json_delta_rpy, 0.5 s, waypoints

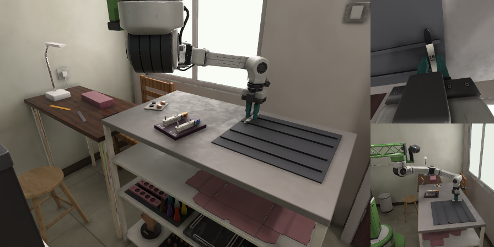R 881 -42 879, 0 1 -100, 2 100 1, 24. Base. Camera -81 -412 1321, 71 56 -44, 61 -79 -1

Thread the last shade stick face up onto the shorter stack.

{"arm": {"position": {"x": 0.2, "y": 0.0, "z": -2.2}, "rotation": {"roll": 0.0, "pitch": 0.0, "yaw": 0.2}, "grip": 0.11}, "base": {"forward": -0.1, "left": 0.0, "turn_left": 0.0}}
